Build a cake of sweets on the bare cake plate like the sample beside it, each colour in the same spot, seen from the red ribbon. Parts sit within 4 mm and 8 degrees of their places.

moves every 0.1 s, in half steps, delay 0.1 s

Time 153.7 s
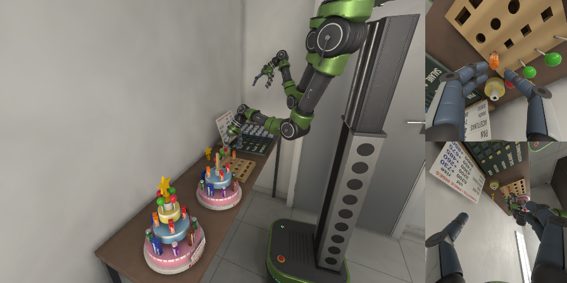C525 R583566616453579460565500424100t500441646i512558647m488558647e635587571 L526646531498600506405500469027t500522645i512478646m488478647e590589459

hold
L501502497
L502514496500498500500
L502528496501496502500
L501536497
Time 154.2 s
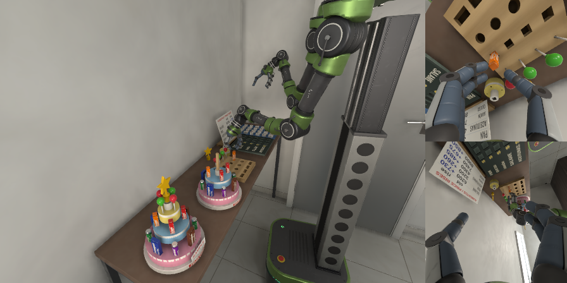C525 R583566616453579460565500424100t500441646i512558647m488558647e635587571 L526648531498600506405500469027t500522645i512478646m488478647e590589459

L501540497501496502500
L502536499
L502530499
L502518499
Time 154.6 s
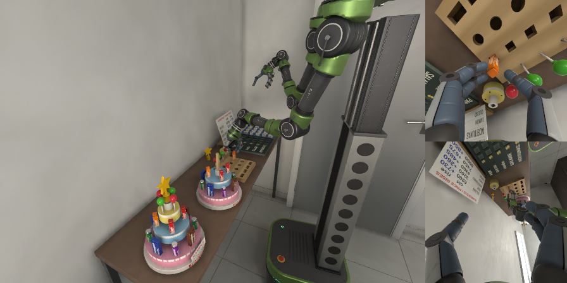C525 R583566616453579460565500424100t500441646i512558647m488558647e635587571 L526654531497600507406500467027t500522645i512478646m488478647e589588460

hold
hold
hold
Lt500497501i500504500m500505500
Lt500496501i500505500m500506500
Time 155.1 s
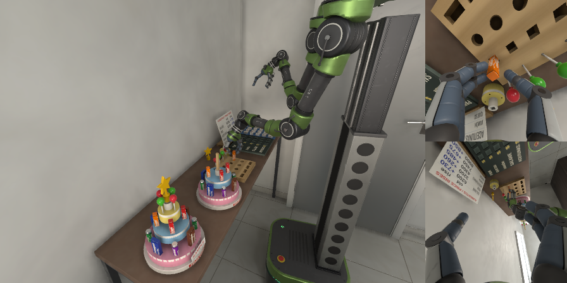C525 R583566616453579460565500424100t500441646i512558647m488558647e635587571 L526655531497600507406500467026t500522645i512478646m488479647e589588460

hold
Lt500495500i500505500m500506500
Lt500494500i500505500m500506500
Lt500494500i500505500m500506500
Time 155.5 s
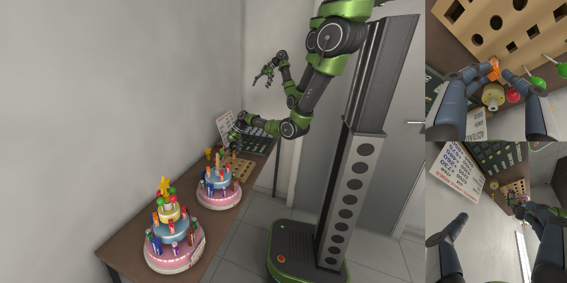C525 R583566616453579460565500424100t500441646i512558647m488558647e635587571 L526655531497600507406500467014t500516646i512484647m488486647e589588460

Lt500494500i500505500m500506500
Lt500497499i500501500m500502499
Lt500494497i500504498m500505497
Lt500491495i500506497m500507496
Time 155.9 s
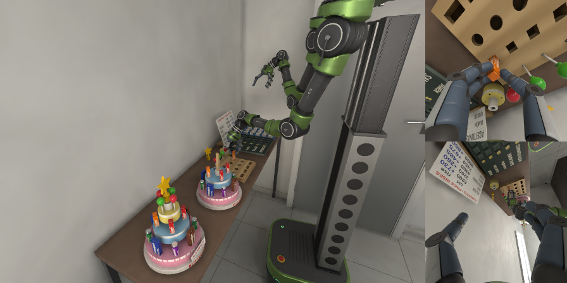C525 R583566616453579460565500424100t500441646i512558647m488558647e635587571 L526655531497600507406500467011t500514646i512486647m488487647e589588460

L501496497t500490495i500508496m500509496
L501482497i500508497
L501464497
L500452493500498500500t500491497
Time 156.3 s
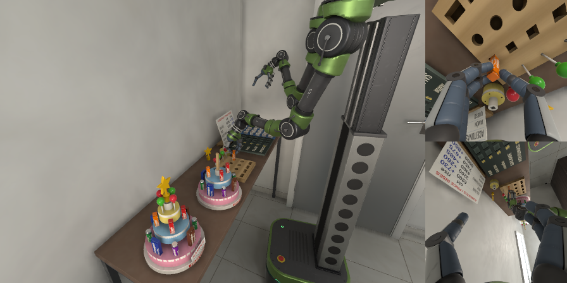C525 R583566616453579460565500424100t500441646i512558647m488558647e635587571 L526653531497600507406500467009t500513645i512486646m488488646e589588460

L496448486500496500500
L485448463500488500500
L473446439500482500500
L460444410500472500500
